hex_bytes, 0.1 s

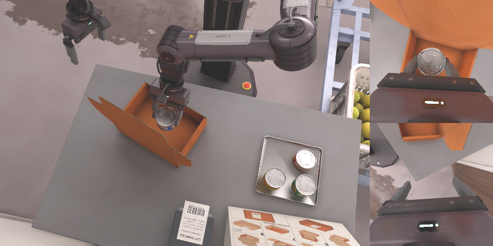R -300 838 566, -11 98 -18, -53 -21 -82, 110. L -78 970 395, -17 90 -41, -92 1 39, 64. Base. Camera 1119, -2 93 36, 100 2 0

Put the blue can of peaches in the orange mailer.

7FC8008018008008000008499178467BA80788481B800800800
